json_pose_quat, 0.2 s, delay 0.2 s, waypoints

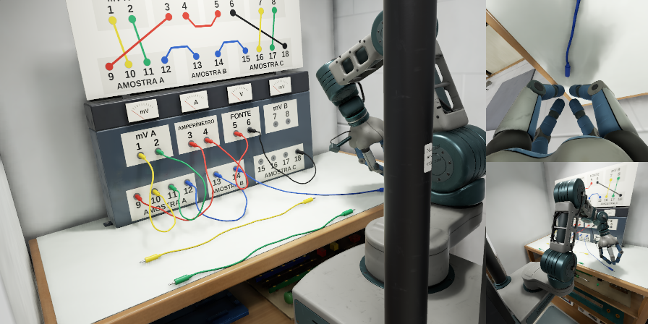R 363 -329 74, -21 -42 -88, 35 -88 34, 20, tips 0 -19 157, 19 0 158, 0 19 158, -19 0 157. Base. Camera -341 549 441, 83 -49 -28, -53 -84 -10
{"arm": {"position": [0.363, -0.329, 0.074], "rotation": [0.198, 0.958, 0.152, -0.143], "gripper": 0.020, "thumb": [0.000, -0.019, 0.157], "index": [0.019, 0.000, 0.158], "middle": [0.000, 0.019, 0.158], "ring": [-0.019, 0.000, 0.157]}, "base": [0.000, 0.000, 0.000]}

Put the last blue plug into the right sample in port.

{"arm": {"position": [0.365, -0.326, 0.064], "rotation": [0.199, 0.957, 0.155, -0.141], "index": [0.020, 0.000, 0.158], "ring": [-0.019, 0.000, 0.158]}, "base": [0.000, 0.000, 0.001]}
